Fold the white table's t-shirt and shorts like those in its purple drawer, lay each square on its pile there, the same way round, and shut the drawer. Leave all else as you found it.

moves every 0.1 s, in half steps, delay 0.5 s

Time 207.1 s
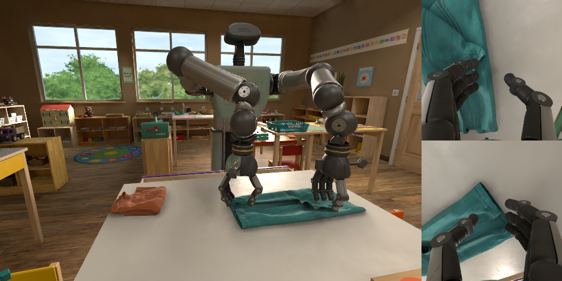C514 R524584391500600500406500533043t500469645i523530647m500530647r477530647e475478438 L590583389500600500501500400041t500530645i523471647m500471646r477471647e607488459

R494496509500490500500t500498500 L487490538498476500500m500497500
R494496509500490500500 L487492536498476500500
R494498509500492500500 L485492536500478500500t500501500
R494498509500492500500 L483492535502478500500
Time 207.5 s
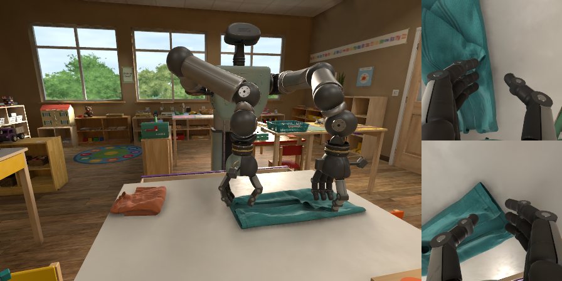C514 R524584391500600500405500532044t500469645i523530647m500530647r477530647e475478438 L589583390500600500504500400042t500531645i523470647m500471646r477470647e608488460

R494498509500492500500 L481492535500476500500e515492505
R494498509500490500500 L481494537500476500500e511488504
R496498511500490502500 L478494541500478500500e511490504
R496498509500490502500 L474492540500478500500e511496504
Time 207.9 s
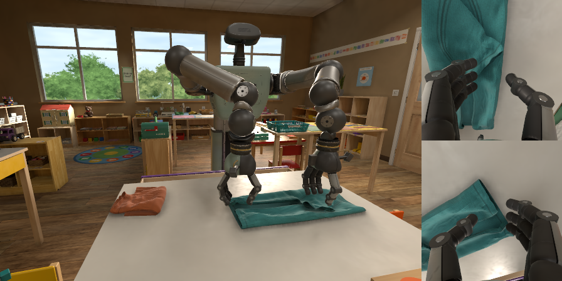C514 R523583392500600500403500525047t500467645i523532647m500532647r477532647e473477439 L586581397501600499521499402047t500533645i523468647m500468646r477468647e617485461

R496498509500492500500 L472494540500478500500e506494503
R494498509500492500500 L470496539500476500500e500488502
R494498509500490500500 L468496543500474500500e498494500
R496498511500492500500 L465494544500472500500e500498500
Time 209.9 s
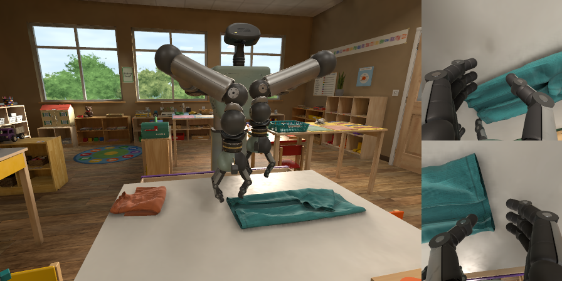C514 R518584401500600500400500493047t500467645i523532647m500532647r477532647e465476440 L543580438501600500594499466047t500533645i523468647m500468646r477468647e606478460

R500498512500496500500 L450506505500476500500
R500500510500494500500 L449506501500476502500
R500500510500494500500 L451506499498476502500
R498498510500494500500 L449508499498476500500
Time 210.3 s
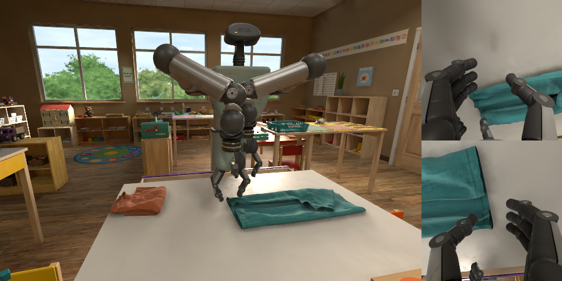C514 R517584403500600500401500489047t500467645i523532647m500532647r477532647e463475440 L531581440501600500599500485047t500533645i523468647m500468646r477468647e595479460

R498498512500494500500 L447508500500476500500
R500498512500496500500 L451506499500478500500
L474502499498486500500
R502498502 L494500501
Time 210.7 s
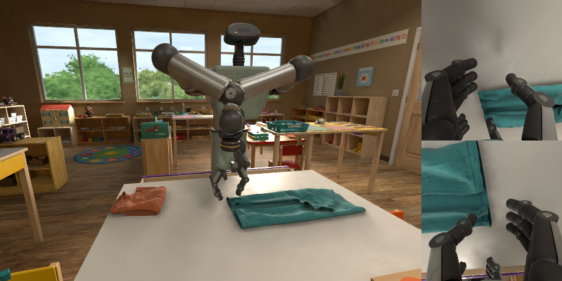C514 R517585405500600500401500484047t500467645i523532647m500532647r477532647e462475441 L519583440500600500600500505047t500533645i523468647m500468646r477468647e585483460

L502498500500500502500
hold
L502498502
hold
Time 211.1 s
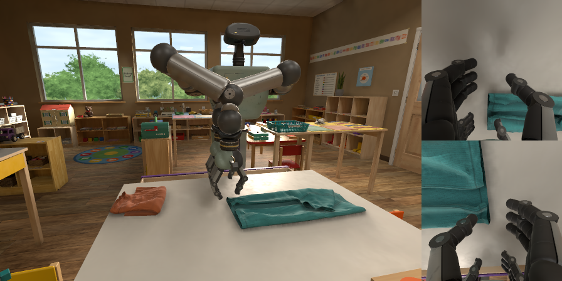C514 R516584407500600500402500482047t500467645i523532647m500532647r477532647e461475441 L510585439501600500598499518047t500533645i523468647m500468646r477468647e575486462

L502498502
L502498500
hold
hold
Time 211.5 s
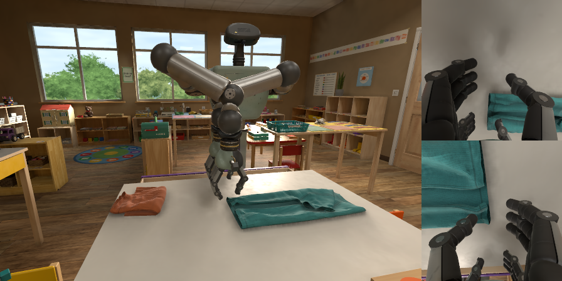C514 R516585407500600500402500482047t500467645i523532647m500532647r477532647e461475441 L510585439500600500598500518047t500533645i523468647m500468646r477468647e575487462

hold
B503501500
B512503500
B525505500
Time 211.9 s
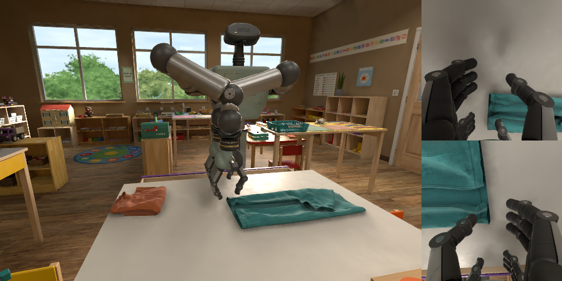C514 R516585407500600500402500482047t500467645i523532647m500532647r477532647e461475441 L510585439500600500598500518047t500533645i523468647m500468646r477468647e575487461

R505502497 B535507500
B541509500
B542509499
B536508499
B526505500
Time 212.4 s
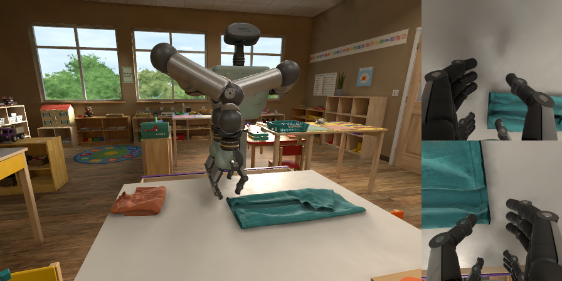C514 R517584404500600500402500482047t500467645i523532647m500532647r477532647e464475436 L511584437500600500598500518047t500533645i523468647m500468646r477468647e577487457

B513503500
hold
hold
hold
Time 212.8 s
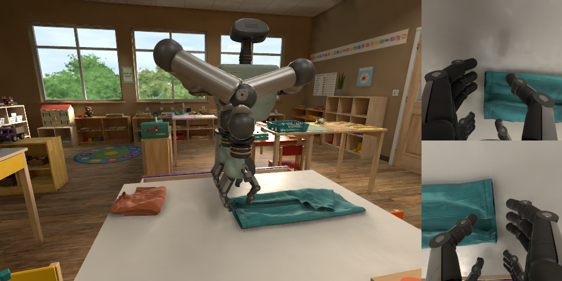C514 R525585386500600501402500482047t500467645i523532647m500532647r477532647e470475420 L519585419500600501598500518047t500533645i523468647m500468646r477468647e584487440

hold
hold
hold
hold
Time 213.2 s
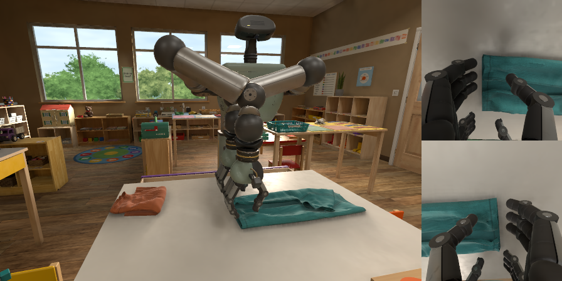C514 R526584383500600500402500482047t500467645i523532647m500532647r477532647e471474417 L520584415500600500598500518047t500533645i523468647m500468646r477468647e585486437

hold
R505508507500500498500 L500508502500500498500
R509520508501500496500 L500518498501500496500
R507526505501500496500 L500522498499500496500
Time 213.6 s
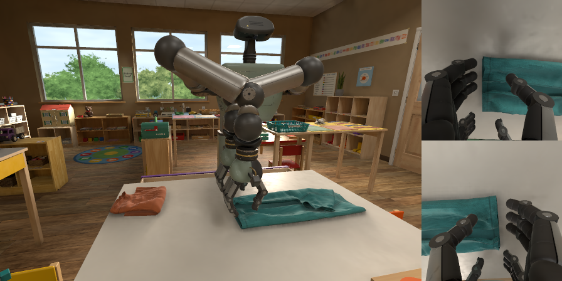C514 R526585382500600500402500482047t500467645i523532647m500532647r477532647e471475417 L520585415500600500598500518047t500533645i523468647m500468646r477468647e585487437

R505522505501498496500 L500520500499500496500
R505520505 L500518502
R503518505498500500500 L500518502
R504516503 L502518502
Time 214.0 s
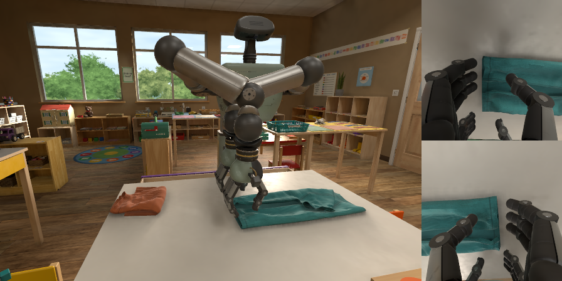C514 R527587383502600501402502482047t500467645i523532647m500532647r477532647e471476417 L520587414502600501598498518047t500533645i523468647m500468646r477468647e583488438

R504516503 L504516503
R502510502 L504510503
L502502502
hold
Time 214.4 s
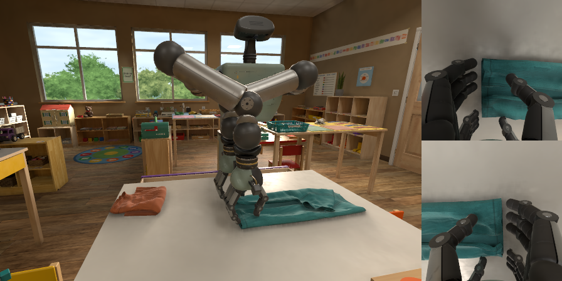C514 R528591384504600501402504481047t500467645i523532647m500532647r477532647e471480416 L520591414504600500598496518047t500533645i523468647m500468646r477468647e581491438

hold
Rt500499500
hold
R502498500
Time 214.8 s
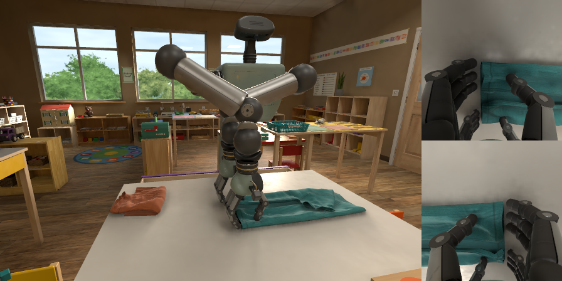C514 R528594384503600500402503482047t500467645i523532647m500532647r477532647e472481416 L520594414504600500598496518047t500533645i523468647m500468646r477468647e580492438

hold
R504498503
hold
R502498502
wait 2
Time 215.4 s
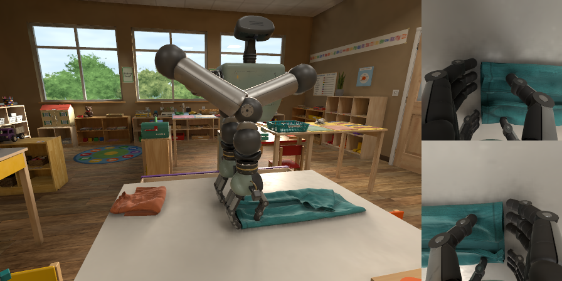C514 R528594384503600500402503482048t500466645i523532647m500532647r477532647e472481416 L520594414504600500598496518047t500533645i523468647m500468646r477468647e580492438

R502500502 L502502502
R502504502
R502504502 L502502502
R502504502 L502502502
L501504504
R500502502 L501504504
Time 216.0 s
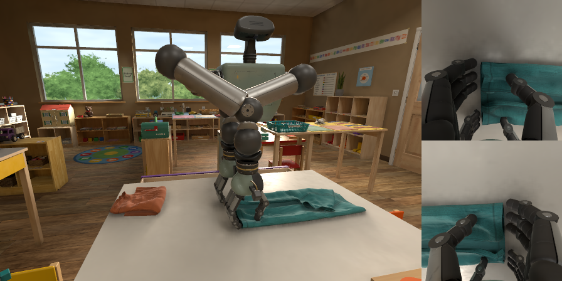C514 R528594384503600500402503482048t500466645i523532647m500532647r477532647e472481416 L520594414504600500598496518047t500533645i523468647m500468646r477468647e580492438

R500504502 L502504502
R502504502
R502504502t500501500 L502504502
Lt500501499
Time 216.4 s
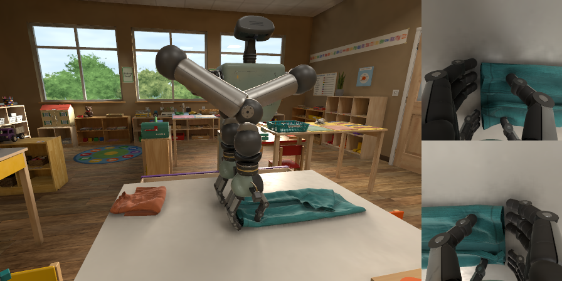C514 R528595384504600500402504482048t500466645i523532647m500532647r477532647e472482415 L520595414504600500598496518047t500533645i523468647m500468646r477468647e580493438

hold
hold
hold
Le502516500
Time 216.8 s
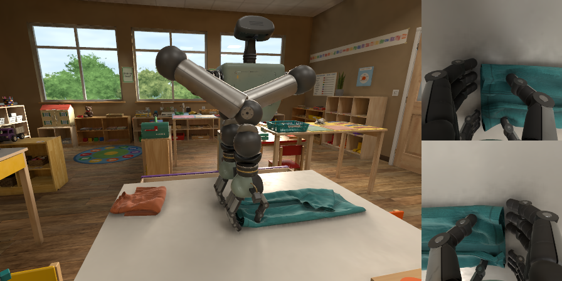C514 R529596384504600500402504481047t500467645i523532647m500532647r477532647e472482415 L520595414504600500598496518048t500534645i523468646m500468646r477468647e580493438

Li500499500
Rt500502500i500498500m500498500r500498500 Lt500499500i500501500m500502500r500502500
R502504502t500503500 L506502503m500501500r500501500
R504504503t500507498i500496499m500496499r500496499 L509502504t500495500i500503500m500503500r500503500
R506502503t500513497i500494499m500494499r500494499 L509502504t500490498i500506499m500505499r500505499
R507502503t500516496i500492498m500492498r500492498 L510502502t500491499r500506499
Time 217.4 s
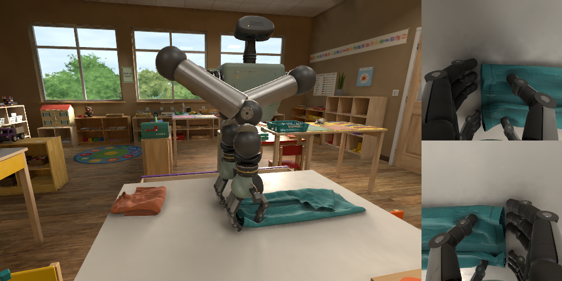C514 R529596384504600500402504481047t500467645i523532647m500532647r477532647e472482415 L520595414503600500598497518048t500534644i523469646m500468646r477468646e581495438

R507504503i500493499m500493499r500493499 L510502502t500487497i500508499m500507499r500508499
R506502503t500511498i500493499m500493499r500493499 L509502504t500488497i500507499m500507499r500508499
R505502505t500508499i500494500m500494500r500494500 L507502503t500489498i500507499m500507499r500507499
R505502505t500507499i500495499m500494499r500495499 L507502503t500492498i500507499m500507499r500507499
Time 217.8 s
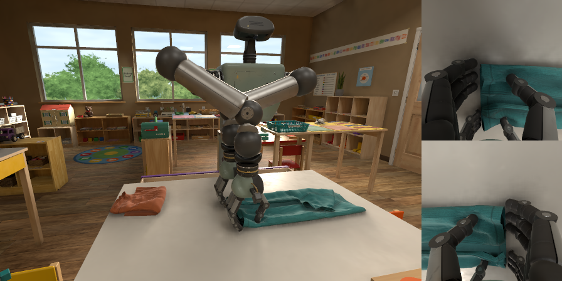C514 R529596384504600500402504482039t500471644i523528646m500528646r477528646e473483415 L521595414503600500598497518042t500530644i523470646m500471646r477470646e582495438

R506502503t500506499i500495499m500494499r500495499 L507500503t500494499i500506499m500506499r500506499
R506502503t500505499i500495499m500495499r500495499 L507500503t500494500i500506500m500506500r500506500
R506502503t500504500m500495500r500495500 L508502501t500495500
R507502503t500504500i500496500 L508502501t500495500i500504500m500504500r500504500
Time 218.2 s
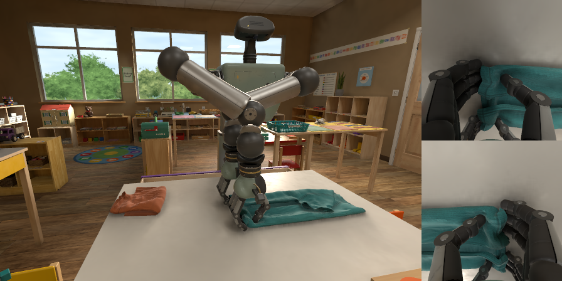C514 R531596384504600500402504482020t500483641i523521645m500521645r477521645e474483415 L522596415504600500598496518025t500519641i523478645m500477645r477478645e583495437

R507502503t500504500i500497500m500496500r500497500 L507502503t500495499i500504499m500505499r500505499
R507504503t500504499i500497500m500495499r500497499 L507502503t500495499i500505499m500505499r500505499
R507504503t500504499i500497500m500494499r500496500 L507502503m500505499
R509504504i500497500 L509502504i500503500r500504500
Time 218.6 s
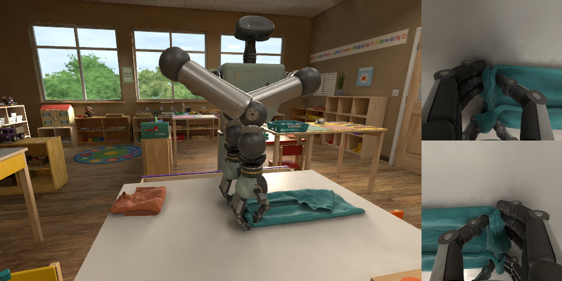C514 R532597384504600500402504482009t500489640i523515644m500516644r477516644e475483415 L523596415504600500598496518011t500513641i523484645m500484645r477484645e584495437

R513502505t500504499i500497500 L511504504t500496499i500503500m500506499
R515502505m500493499r500497499 L514504503
Rt500504499i500497500r500497499 L512502502t500496499m500507499r500503499
Rt500505499 Li500502500r500503499
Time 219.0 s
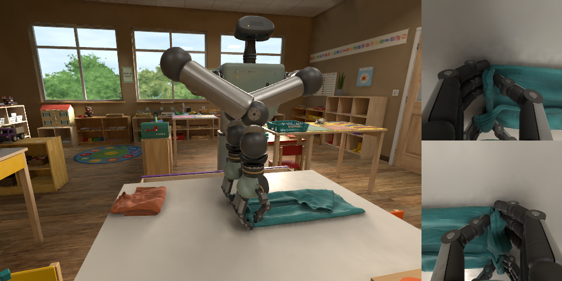C514 R533597384503600500402503482005t500492640i523512644m500515645r477512644e476483414 L525596415504600500598496518005t500509640i523489644m500486645r477489644e586495437

Rm500492498r500497499 Lt500495499m500508499
Ri500498499r500497499 L504504503i500502499r500504499
Rt500505498i500497499r500496499 Li500503499
Lt500494498m500508498r500504499
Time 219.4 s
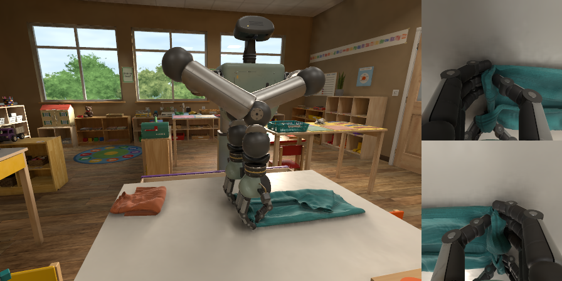C514 R535596385503600500402503482005t500492640i523510644m500515645r477511645e477483414 L526596415503600500598497518005t500508640i523491644m500485645r477490645e588495436

Rm500491498
Rt500506498 Lm500509498
Lt500493498r500504499
Le490480500
R506504503 Li500503500e481456505
Lt500493497m500510497r500505498e476454508
Rm500490497r500496499 Li500504499e472458511
R504502503 L504504501e475458512
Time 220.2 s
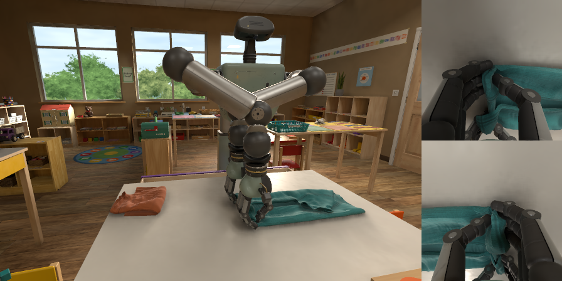C514 R535596385503600500402503482004t500493641i523508644m500514646r477509644e477483414 L526596415503600500598497518004t500508642i523493644m500486646r477491645e588495436

R504492503i500497499 L506494501t500492497e488468508
R506480503 L506482501500500502500e504478503
R507470503t500507497 L506472503
R507466503 L507466505m500511497
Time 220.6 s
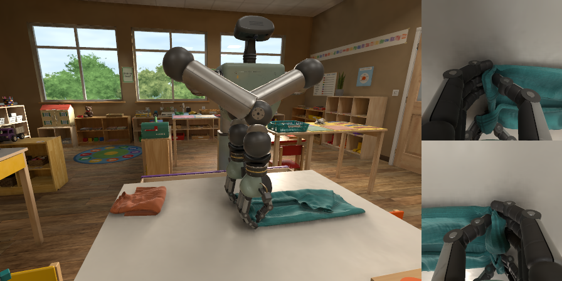C514 R535596385503600500402503482004t500493641i523508644m500515646r477509644e478483414 L526596415503600500598497518004t500508642i523493645m500486646r477491645e583484438

R507466503 L507466505500500502500
R507468503500500498500 L509468504i500503499
R511468504 L513468505t500491496r500505499
R513468505 L513468505500500502500m500511496
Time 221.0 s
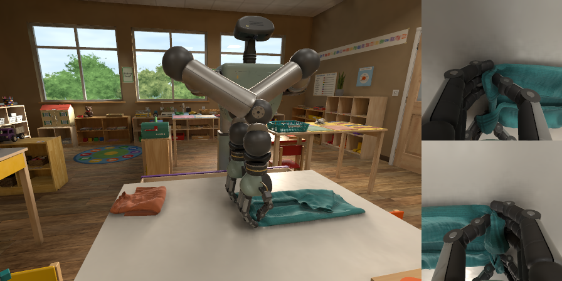C514 R535594385503600500402503482003t500493642i523507644m500514646r477508644e477481415 L527594415503600500598497518004t500508642i523494645m500486647r477492645e583478439

R517468505 L517468505
R519468506 L519468506500498502500
R521468506 L521468506500498502500m500512496
R523468506 L523470506502500502500
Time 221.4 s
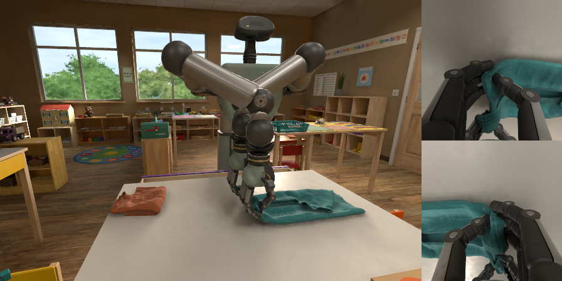C514 R537586385504600500402504482003t500493642i523506644m500514646r477508644e476478415 L529586416502600500598498518004t500508642i523495644m500486647r477493645e587473439

R527470507 L527470507e532474504
R529468505 L529470507500500502500e533470506
R531470508 L531472508500500502500i500503499
R533472508500500498500 L535472509500500502500
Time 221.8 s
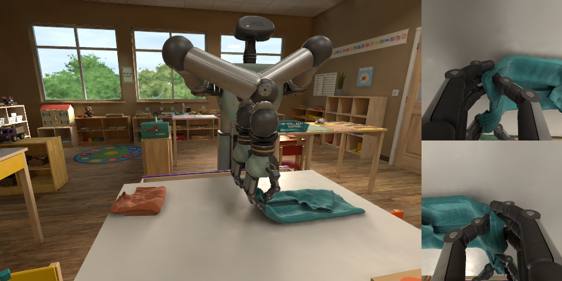C514 R540580386504600501402504482003t500493642i523506644m500514646r477508644e478474416 L532580416500600500598500519004t500508642i523495644m500486647r477493645e594468439

R537474509 L537474509500500502500
R539474509 L539476509500500502500
R539476509 L541476510500500502500
R541478510 L543478510500500502500
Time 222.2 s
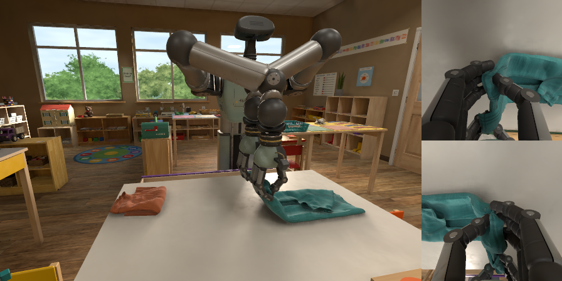C514 R546574387504600501402504482003t500493642i523506644m500514646r477508644e482471416 L538573417499600500598501518004t500508643i523495644m500486648r477494645e601462440

R545482510 L545482510500500502500
R545484510 L545484510500500502500
R545486510 L547486511500500502500
R547488511500500498500 L547488511502500502500e548488515
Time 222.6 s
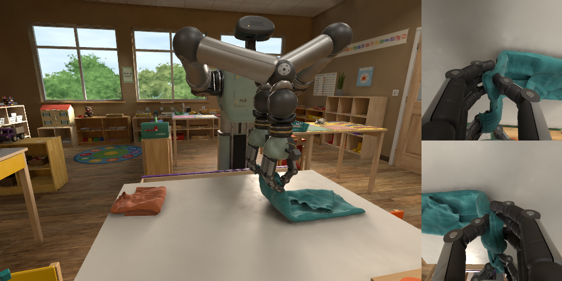C514 R555568389505600501402505481003t500493642i523506644m500514646r477508644e488468416 L547567419497600499598503518004t500508643i523496644m500486648r477494645e611458442

R547490511 L549490511502500502500e548488517
R547492511 L547492511500500502500e550492517
R549496511 L548496513500500502500e550498517
R549498511 L548500513500500502500e548500517
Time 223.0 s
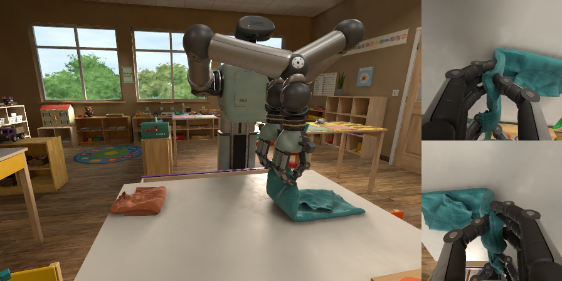C514 R563565390505600501402505481003t500493642i523506644m500514646r477508644e496467417 L555564420495600499598505518004t500508643i523496644m500486648r477494645e622456444

R547500511 L547502511
R545502510 L547502511500500502500
R545506510500500498500 L545506510
R543508510 L543508510500500502500
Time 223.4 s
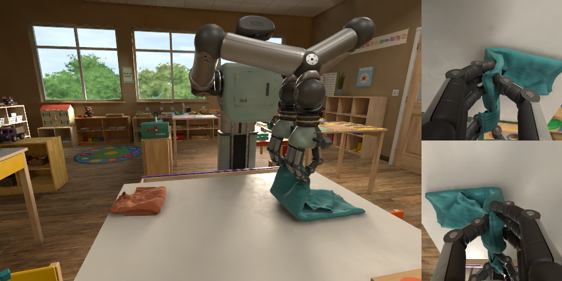C514 R574563392506600501402506481003t500493642i523506644m500514646r477508644e505468418 L566563423493600499598507518004t500508643i523496644m500486648r477493645e633454449

R541510510498500498500 L543512510
R541512510 L541514512500500502500
R539514509 L539514509e536510517
R535516509 L537516509500500502500e532508516
